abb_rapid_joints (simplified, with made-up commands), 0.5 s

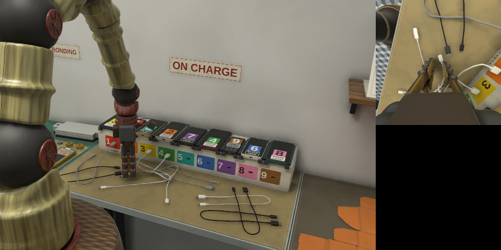R joints -2 20 43 87 -1 31 -108, 565 16 35, -2 -1 -100, 93 36 -3, 25. Torso joints 268. Base. Camera -448 -409 682, 89 20 -40, 23 -97 3
MoveAbsJ [-1.9,20.2,42.8,87.0,-1.2,31.2,-108.1], v10, fine, tool0;
g_MoveTo 24.5;
Set_torso [268.0];
Set_base [0.0,0.0,0.0];

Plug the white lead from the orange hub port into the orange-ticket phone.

MoveAbsJ [-5.3,30.2,37.6,77.8,-8.8,46.9,-111.5], v80, fine, tool0;
g_MoveTo 20.5;
Set_base [-0.2,-0.1,0.0];
